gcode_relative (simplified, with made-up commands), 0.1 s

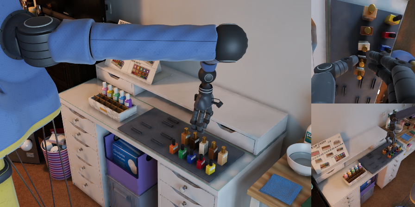R 668 -513 153, -5 1 -100, -100 7 5, 24, tips 0 -23 177, 15 23 178, -15 23 178. Base. Camera -639 -1132 1136, 71 48 -51, 55 -83 -1

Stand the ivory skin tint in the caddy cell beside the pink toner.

G91 G1 X-0.8 Y-4.7 Z-1.7 A0.0 B0.0 C0.2 S23.9
